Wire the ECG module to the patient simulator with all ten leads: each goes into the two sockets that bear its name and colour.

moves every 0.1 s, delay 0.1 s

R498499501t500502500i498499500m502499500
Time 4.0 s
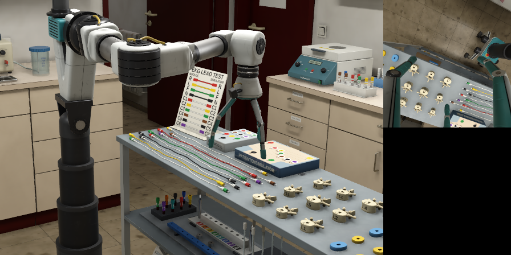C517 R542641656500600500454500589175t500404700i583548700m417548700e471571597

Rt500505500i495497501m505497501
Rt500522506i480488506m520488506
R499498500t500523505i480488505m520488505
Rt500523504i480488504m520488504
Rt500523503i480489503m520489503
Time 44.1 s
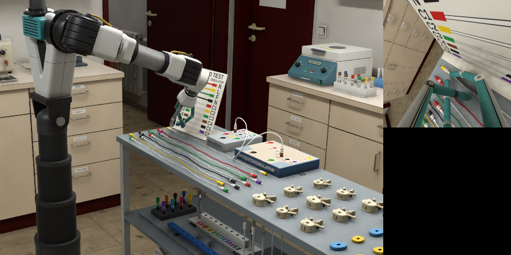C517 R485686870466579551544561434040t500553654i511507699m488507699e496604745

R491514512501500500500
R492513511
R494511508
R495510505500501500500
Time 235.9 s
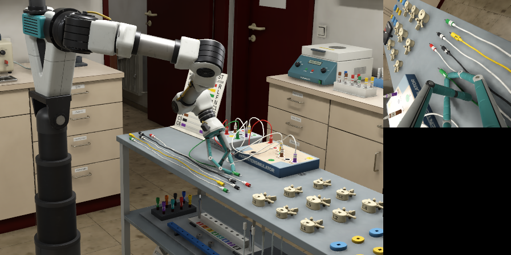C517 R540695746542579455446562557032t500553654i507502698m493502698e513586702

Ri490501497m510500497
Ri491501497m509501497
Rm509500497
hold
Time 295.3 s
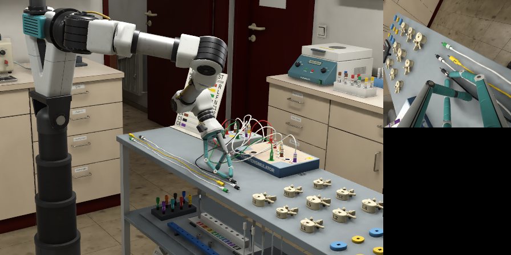C517 R536692729536579450454562564040t500553654i511507699m489507700e514582691

R500505498
hold
Ri501501501m499502500
Ri501502502m498503500
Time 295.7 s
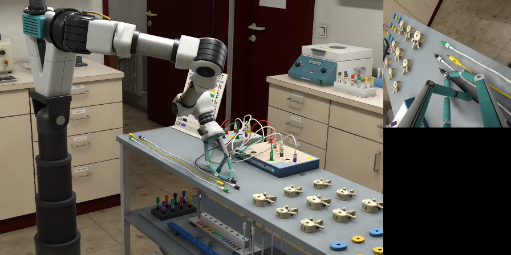C517 R537694729537579451453562564039t500553654i511506699m489505699e514583691

Rm498505500
Ri502504502m497506501
Ri485493494m515493494
hold
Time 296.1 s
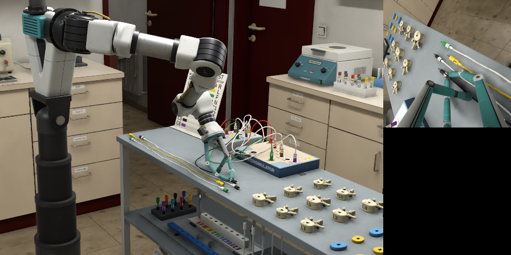C517 R537694729537579450453562564039t500553654i510505700m489506699e514583690

R499500500
Ri489500497m510499497
Ri490502497
hold
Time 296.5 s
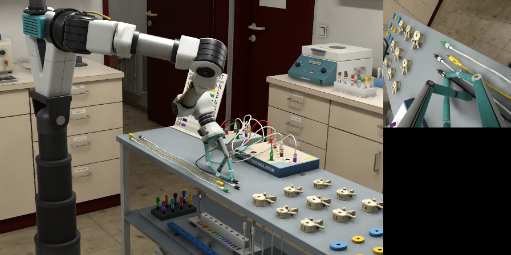C517 R537694729537579450453562564032t500553654i507501698m493502697e514583691

hold
Ri489499496m510498496
hold
hold
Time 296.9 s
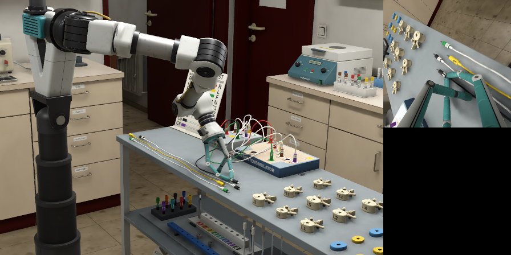C517 R537694729537579450453562564032t500553654i507501698m493503697e514583691

R495485506502502502500
R491470513505504503500
R489452521509508506500
R490442525514511508500
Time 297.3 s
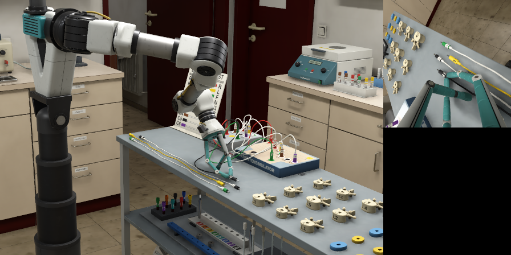C517 R535689732533581452454558567032t500553654i507501698m493503697e514579688

R499441525519515510500e498468470
R508447523523517510500
R516454521526518510500
R520458520527519510500
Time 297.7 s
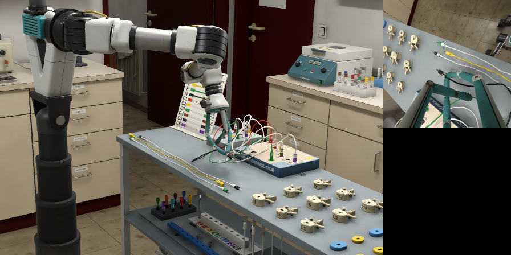C517 R534672740518592466460539583032t500553654i507501698m493503697e513571680

R521460519527519510500
R521461519527519510500
R520465519528518508500
R519470519529518507500
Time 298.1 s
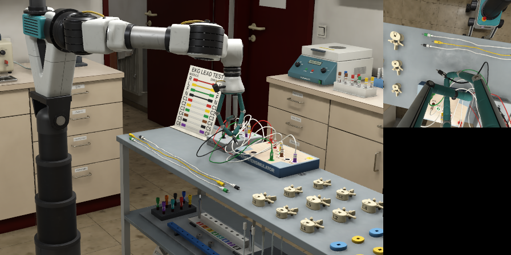C517 R540659749502600496479505598032t500553654i506501698m493503697e510567667

R519477520529519505500
R519482521529519503500
R519488522529519501500
R519493522529518499500
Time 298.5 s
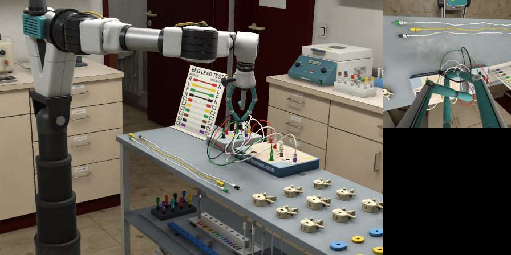C517 R548649760499594535505465594032t500553654i506501698m493503697e504569654

R518498523529519498500e487508477
R518503523529519497500
R517511523528518497500
R514520520525516497500
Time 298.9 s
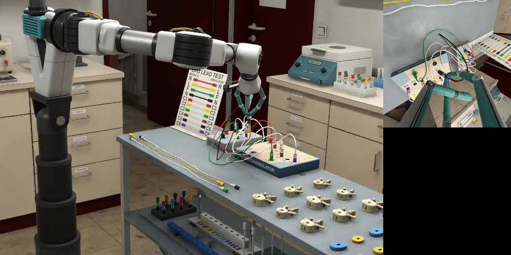C517 R557648770512576563524436573032t500553654i506501698m493503697e501572647

R508530514517511497500
R501536508510505498500
R497540504
R497540501
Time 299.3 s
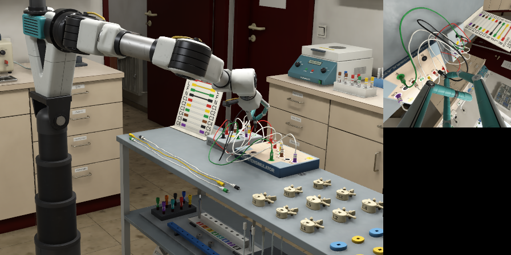C517 R561657775522563575530423556032t500553654i506501698m493503697e501578648

R497537501
R497531500
R497520501
R497510501
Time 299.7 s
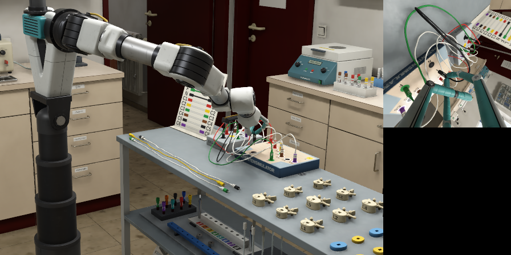C517 R561669775522562575530422555032t500553654i506501698m493503697e501583651

R497503501
hold
hold
hold
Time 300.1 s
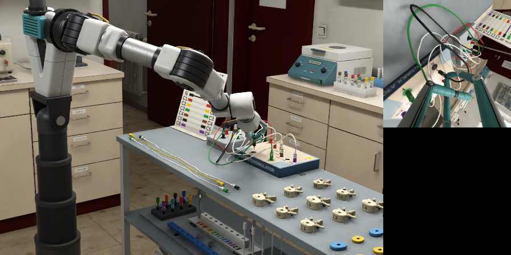C517 R561672775522562575530422555032t500553654i506501698m493503697e501585651

hold
hold
R495499501
hold
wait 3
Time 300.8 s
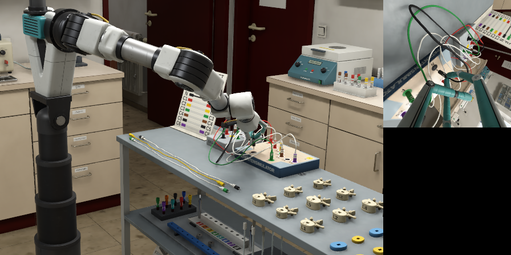C517 R561672775522562575530422555032t500553654i506501698m493503697e501585651

R498503502501500502500
R499506503502500503500
R499507503502500503500
R498505503
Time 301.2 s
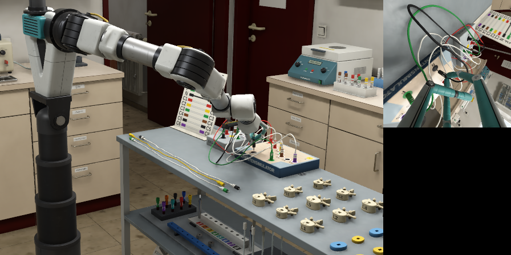C517 R561674776520561577532422554032t500553654i506501698m493503697e503583653

R497504501
R496504501
R496504501
R496504501
